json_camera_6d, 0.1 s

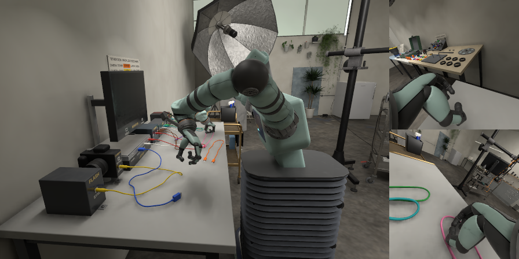R 102 29 1451, -8 87 49, 91 -13 38, 0, tips 15 33 90, 16 47 91, 5 37 62. L -28 108 652, -30 94 -13, -76 -16 63, 13, tips 14 -22 90, 14 -57 92, 5 -37 62. Base. Camera 423, -2 -96 -27
{"right": {"position": [0.102, 0.029, 1.451], "rotation": [-0.397, -0.479, 0.783, 0.914, -0.129, 0.384], "gripper": 0.000, "thumb": [0.015, 0.033, 0.090], "index": [0.016, 0.047, 0.091], "middle": [0.005, 0.037, 0.062]}, "left": {"position": [-0.028, 0.108, 0.652], "rotation": [-0.575, -0.287, -0.766, -0.760, -0.159, 0.630], "gripper": 0.013, "thumb": [0.014, -0.022, 0.090], "index": [0.014, -0.057, 0.092], "middle": [0.005, -0.037, 0.062]}, "base": [0.000, 0.000, 0.000]}

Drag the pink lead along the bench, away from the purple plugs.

{"right": {"position": [0.107, 0.026, 1.467], "rotation": [-0.397, -0.481, 0.782, 0.914, -0.130, 0.385], "gripper": 0.000, "thumb": [0.014, 0.032, 0.091], "index": [0.015, 0.048, 0.092], "middle": [0.005, 0.037, 0.062]}, "left": {"position": [-0.028, 0.108, 0.652], "rotation": [-0.575, -0.287, -0.767, -0.760, -0.159, 0.630], "gripper": 0.013, "thumb": [0.014, -0.022, 0.090], "index": [0.014, -0.057, 0.092], "middle": [0.005, -0.037, 0.062]}, "base": [0.000, 0.000, 0.000]}
